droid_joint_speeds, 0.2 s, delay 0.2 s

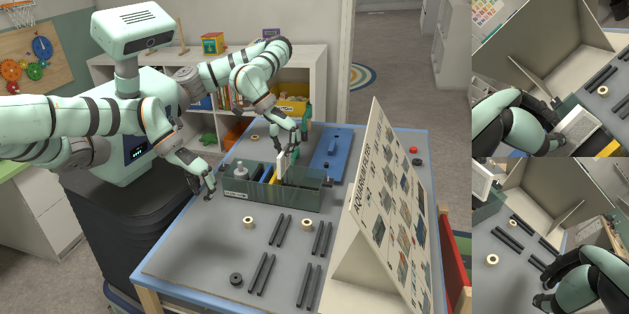R joints 153 74 -112 140 101 -79 121, 460 -133 919, 0 0 -100, 100 0 0, 17, tips 12 24 105, 20 54 105, 5 55 106. L joints 113 65 -72 123 103 -106 130, 541 107 912, 1 -10 -99, -98 -18 1, 5, tips 13 -29 104, 20 -47 105, 5 -47 105. Torso joints 97. Base. Camera 886 -554 1364, -52 68 -52, 83 55 -11

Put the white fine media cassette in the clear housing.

[0.00, 0.00, 0.00, 0.00, 0.00, 0.00, 0.00, 0.78, 0.000, 0.000, 0.000, 0.000, 0.000, 0.000, 0.000, 0.000, 0.000, -0.13, -0.01, -0.01, 0.02, -0.16, 0.10, -0.01, 1.00, 0.000, 0.000, 0.000, 0.000, 0.000, 0.000, 0.000, 0.000, 0.000, 0.000, 0.000, 0.000, 0.00]
